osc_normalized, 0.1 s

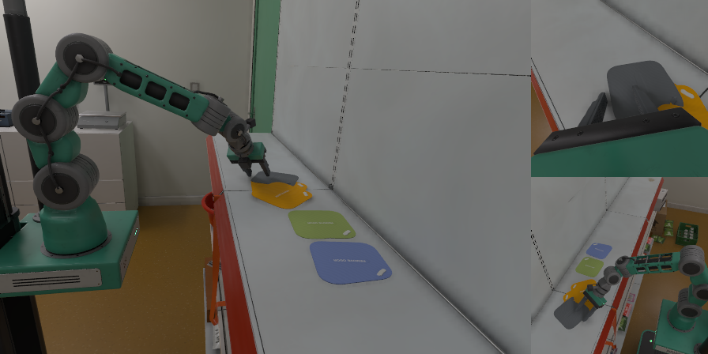R 571 204 1076, 44 55 -70, 86 -47 17, 55. Camera 368 -813 1417, 21 92 -33, 98 -20 6

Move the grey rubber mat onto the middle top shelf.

[0.001, 0.001, -0.016, 0.000, 0.000, 0.000, 0.00]
